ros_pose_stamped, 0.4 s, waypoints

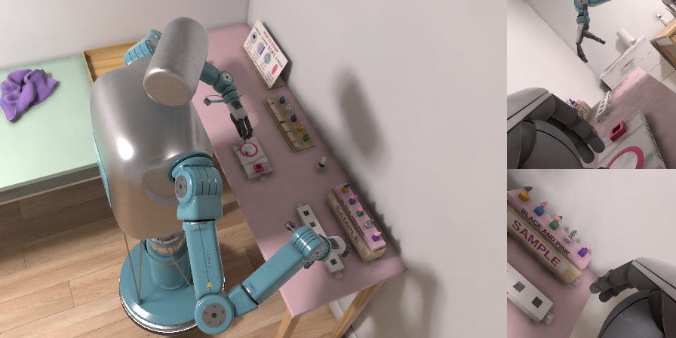R 364 -436 1004, 0 0 -100, 100 0 0, 96, tips 15 -12 123, 24 105 124, 6 106 125. L 377 179 862, 8 -52 -85, -13 84 -53, 17, tips 15 -31 124, 21 -63 125, 4 -62 125. Base. Camera -157 -846 2213, 30 51 -80, 91 -40 9
right_pose: {position: {x: 0.3639, y: -0.4357, z: 1.0038}, orientation: {x: 0.707, y: 0.707, z: 0.000, w: 0.001}}
right_gripper: {position: 0.0960}
right_thumb: {thumb_x: 0.0151, thumb_y: -0.0120, thumb_z: 0.1231}
right_index: {index_x: 0.0238, index_y: 0.1054, index_z: 0.1244}
right_middle: {middle_x: 0.0062, middle_y: 0.1063, middle_z: 0.1253}
left_pose: {position: {x: 0.3770, y: 0.1787, z: 0.8617}, orientation: {x: -0.073, y: 0.959, z: -0.275, w: 0.021}}
left_gripper: {position: 0.0166}
left_thumb: {thumb_x: 0.0148, thumb_y: -0.0307, thumb_z: 0.1242}
left_index: {index_x: 0.0208, index_y: -0.0626, index_z: 0.1249}
left_middle: {middle_x: 0.0042, middle_y: -0.0620, middle_z: 0.1251}
base: {forward: 0.0000, left: 0.0000, turn_left: 0.000}

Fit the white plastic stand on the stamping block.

right_pose: {position: {x: 0.3639, y: -0.4356, z: 1.0032}, orientation: {x: 0.707, y: 0.707, z: 0.000, w: 0.000}}
right_thumb: {thumb_x: 0.0150, thumb_y: -0.0120, thumb_z: 0.1231}
right_index: {index_x: 0.0232, index_y: 0.1056, index_z: 0.1243}
right_middle: {middle_x: 0.0055, middle_y: 0.1063, middle_z: 0.1253}
left_pose: {position: {x: 0.3779, y: 0.1859, z: 0.8621}, orientation: {x: -0.096, y: 0.958, z: -0.269, w: 0.020}}
left_gripper: {position: 0.0285}
left_thumb: {thumb_x: 0.0148, thumb_y: -0.0237, thumb_z: 0.1242}
left_index: {index_x: 0.0208, index_y: -0.0696, index_z: 0.1249}
left_middle: {middle_x: 0.0043, middle_y: -0.0690, middle_z: 0.1251}
base: {forward: -0.0002, left: 0.0000, turn_left: 0.000}
